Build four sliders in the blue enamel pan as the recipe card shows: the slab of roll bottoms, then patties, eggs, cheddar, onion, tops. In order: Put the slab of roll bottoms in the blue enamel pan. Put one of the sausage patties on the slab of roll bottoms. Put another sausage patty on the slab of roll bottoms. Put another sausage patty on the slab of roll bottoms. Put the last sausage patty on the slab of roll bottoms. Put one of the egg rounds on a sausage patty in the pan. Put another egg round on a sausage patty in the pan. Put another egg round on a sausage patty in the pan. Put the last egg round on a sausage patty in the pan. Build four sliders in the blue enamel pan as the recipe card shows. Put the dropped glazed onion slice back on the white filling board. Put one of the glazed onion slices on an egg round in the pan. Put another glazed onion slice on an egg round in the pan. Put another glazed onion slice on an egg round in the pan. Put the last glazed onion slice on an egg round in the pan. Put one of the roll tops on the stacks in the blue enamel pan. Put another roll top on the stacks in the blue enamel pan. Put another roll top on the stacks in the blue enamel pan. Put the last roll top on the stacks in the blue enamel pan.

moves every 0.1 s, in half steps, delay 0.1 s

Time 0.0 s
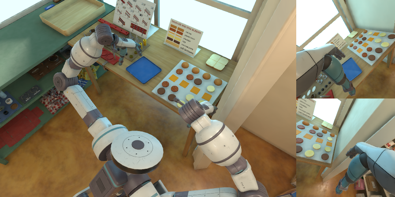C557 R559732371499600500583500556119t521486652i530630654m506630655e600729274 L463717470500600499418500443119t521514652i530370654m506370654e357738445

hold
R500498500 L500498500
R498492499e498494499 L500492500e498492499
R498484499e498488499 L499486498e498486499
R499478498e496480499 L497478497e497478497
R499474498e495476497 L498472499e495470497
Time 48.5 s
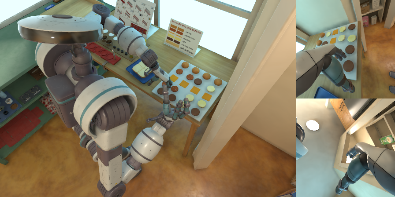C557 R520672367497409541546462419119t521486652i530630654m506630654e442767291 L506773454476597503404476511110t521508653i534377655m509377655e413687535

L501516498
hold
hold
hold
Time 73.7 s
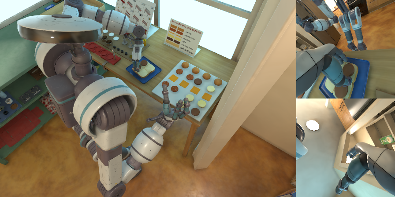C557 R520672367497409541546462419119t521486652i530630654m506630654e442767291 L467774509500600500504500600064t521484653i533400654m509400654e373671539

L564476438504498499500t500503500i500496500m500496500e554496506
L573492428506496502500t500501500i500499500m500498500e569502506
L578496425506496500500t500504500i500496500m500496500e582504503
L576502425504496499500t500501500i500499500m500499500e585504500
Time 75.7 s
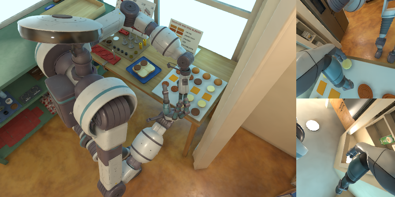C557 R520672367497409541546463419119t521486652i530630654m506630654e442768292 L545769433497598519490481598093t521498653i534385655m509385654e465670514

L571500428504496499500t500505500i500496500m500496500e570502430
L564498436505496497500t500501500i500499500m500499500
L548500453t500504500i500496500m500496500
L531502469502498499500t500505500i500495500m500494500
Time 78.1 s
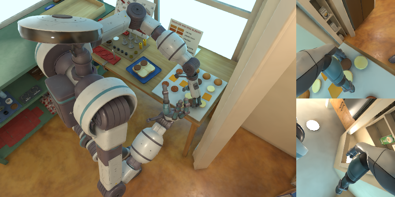C557 R520672367497409541546462419119t521486652i530630654m506630654e443767291 L558777434487597520447476582110t521507653i534377655m509377654e472669508

L476502521500464500500e483466516
L476498519500464500500e483468516
L474502514499464502500e483478516
L476500512500464500500e484482514
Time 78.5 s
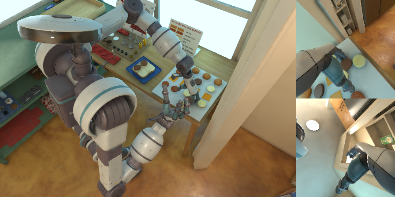C557 R520672367497409541546462419119t521486652i530630654m506630654e442767291 L552777438482597516427476564110t521507653i534377655m509377654e468662512

L476498512500464500500e481486516
L472500511500466500500
L469502508502466501500
L466500510502466501500
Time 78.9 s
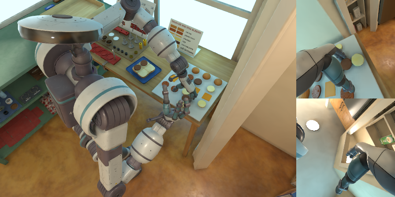C557 R520672367497409541546462419119t521486652i530630654m506630654e442767291 L546777441478597510412476540110t521507653i534377655m509377654e463660516

L458500512500474500500
L444500516500484500500e457502528
L435500520499490502500e453496529
L432500521499492502500e450498532
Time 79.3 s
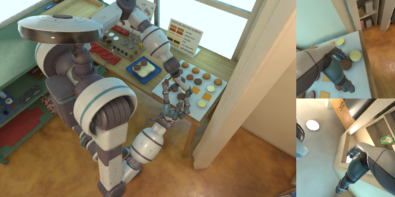C557 R520672367497409541546462419119t521486652i530630654m506630654e442767291 L538777443477597506406477525110t521507653i534377655m509377654e456661521

L429504518499494502500e446504531
L431502519500494500500e444504531
L431498519502492501500
L428504516501492502500
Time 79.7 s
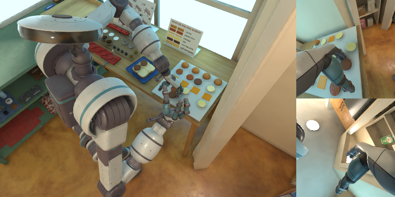C557 R520672367497409541546462419119t521486652i530630654m506630654e442767291 L521777448478597505405477519110t521507653i534377655m509377654e441662529

L429500517
L431500519499500502500
L431500519499504502500e442492522
L433500519e443488518
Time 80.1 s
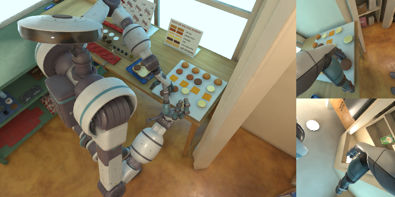C557 R520672367497409541546462419119t521486652i530630654m506630654e443767291 L508777451477597504404477517110t521507653i534377655m509377654e431663533

L440500517499504502500
L448500515499504502500
L458502512499504502500
L469502508e463510509
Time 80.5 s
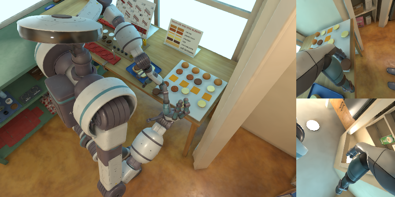C557 R520672367497409541546462420119t521486652i530630654m506630654e442767291 L494777455477597505405476520110t521507653i534377655m509377654e419662537

L484500504e476512506
hold
L501500502
hold
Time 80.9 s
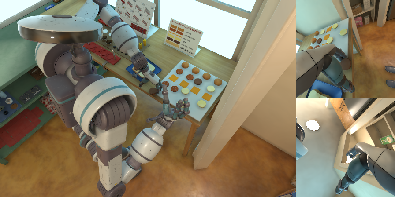C557 R520672367497409541546462419119t521486652i530630654m506630654e442767291 L490777456477597505405476521110t521507653i534377655m509377654e413664538

hold
hold
L512498501500510500500t500498500
L522498504501520498500t500494501i500502500m500503500
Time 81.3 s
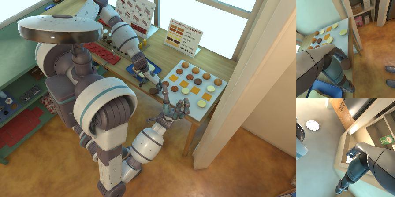C557 R520672367497409541546462419119t521486652i530630654m506630654e442767291 L490777456476597505405476521110t521507653i534377655m509377654e413663538

L522498504499534496500t500498500i500501500m500502500e504492499
L512502501496546493500t500496500i500504500m500505500e496492501
L506504500494556492500t500496500i500505500m500505500
L506504500492562490500i500506500m500505500
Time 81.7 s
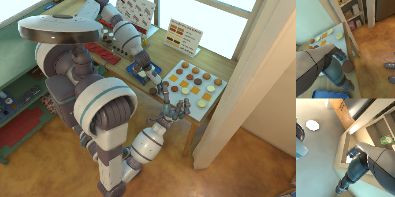C557 R521672367497409541546462419119t521486652i530630654m506630654e442767291 L494777457481598509412479543104t521503653i534379655m509379654e415661538

L508504500494554492500t500496500i500504500m500505500
L507504498495540495500t500496500i500504500m500505500e560430477
L505504497495534497500t500496500i500504500m500505500e563432473
L504502501495532497500t500499500i500501500m500501500e545456479
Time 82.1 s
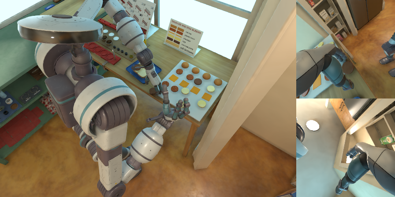C557 R520672367497409541546462419119t521486652i530630654m506630654e442767291 L496778457491599511434486574092t521498653i534385655m509386654e425648535

L502504501494532498500m500501500e511504499
L502504501494534498500t500497500i500503500m500504500e473552516
L500504500494536498500i500504500m500505500e453582523
L502500501495538497500t500495500i500506500m500505500e452584518
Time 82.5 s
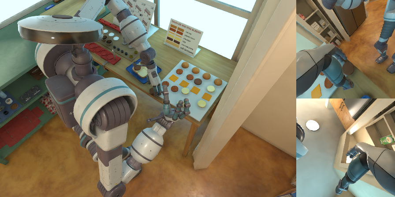C557 R520672366497409541546462419119t521486652i530630654m506630654e442767291 L497779456495600509454490588088t521496653i534387655m509389654e428648534

L501504498492548498500i500504500m500505500
L501506496490558497500t500496500i500504500m500505500
L503508497492552498500t500497500i500505500m500505500e514548495
L502512499494538500500t500497500e523528492
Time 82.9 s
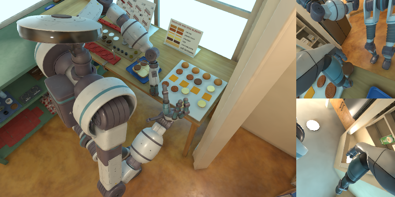C557 R520672367497409541546462419119t521486652i530630654m506630654e442767291 L497779456500600504488496599076t521491653i534394655m509396654e421664536

L502520501498520501500t500496500i500504500
L501524498
L498520499t500499500i500501500m500501500
L500506500t500496500i500503500m500503500
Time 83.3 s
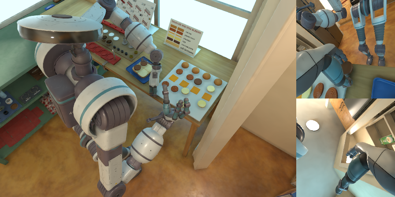C557 R520672367497409541546462419119t521486652i530630654m506630654e442767291 L497783455500600501506499600068t521487653i534398655m509398654e424670535

Lt500498500i500501500m500501500
Lt500497500i500502500m500501500
Lt500499500i500502500m500502500
L498500499t500496500i500505500m500505500
Lt500493500i500505500m500505500
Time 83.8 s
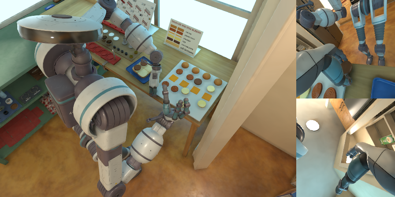C557 R520672367497409541546462419119t521486652i530630654m506630654e442767291 L497784455500600501505499600063t521484653i534401655m509401654e425670535

L498500501t500490500i500505500m500505500
Lt500496500i500505500m500505500
Lt500496500i500505500m500505500
Lt500499500i500502500m500501500
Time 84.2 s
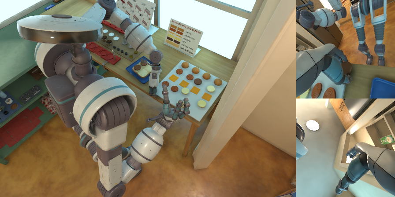C557 R520672367497409541546462419119t521486652i530630654m506630654e442767291 L497784455500600501505499600050t522477654i534407655m509407655e424670535

Lt500497499m500501499
Li500501499m500502499
L498500501
L496500501
Li500501500m500502500
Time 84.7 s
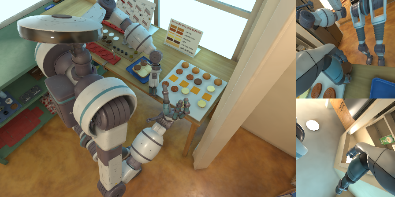C557 R520672367497409541546462419119t521486652i530630654m506630654e442767291 L497784455500600501505499600047t522475653i534409654m509408654e424670535

hold
hold
L500490500
L499476502
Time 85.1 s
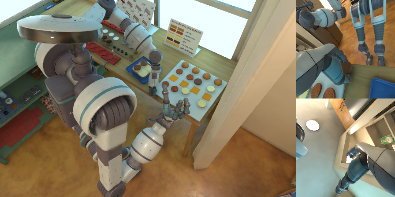C557 R520672367497409541546462419119t521486652i530630654m506630654e442767291 L496784455500600501505499600046t522475653i534409654m509408654e424670535

L499460504e490472506
L497448512e486466507
L495444534500502500500e468468510
L494450561e453474512
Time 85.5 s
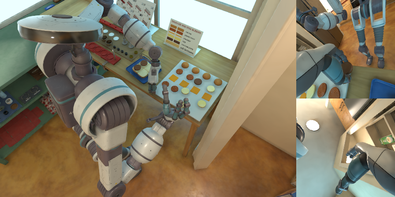C557 R520672366497409541546462419119t521486652i530630654m506630654e442767291 L496773459501600501506498600045t522475653i534409654m509409654e419663537

L491470582e445486512
L491490597e446498510
L490502601498498501500e450504510
L490502601e457502507
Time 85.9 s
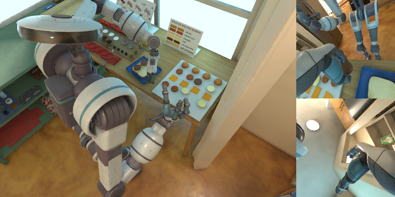C557 R520672367497409541546462420119t521486652i530630654m506630654e442767291 L494769475501600501506499600045t522475653i534409654m509409654e410662539

L490502601e464502505
L490498599e468500502
L490502593e477502502
L492502585500500500500e483502502
